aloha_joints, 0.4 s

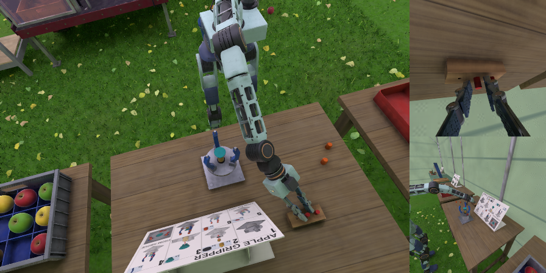R joints 17 80 22 48 36 24 99, 865 17 904, 64 40 -66, -53 85 0, 27. Torso joints 452. Base. Camera 958 -258 1725, -51 2 -86, 23 96 -12
[0.297, 1.397, 0.389, 0.830, 0.635, 0.422, 1.725, 0.19, 0.452, 0.000, 0.000, 0.000]

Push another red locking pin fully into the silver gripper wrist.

[0.296, 1.398, 0.388, 0.827, 0.635, 0.424, 1.727, 0.01, 0.452, 0.000, 0.000, 0.000]
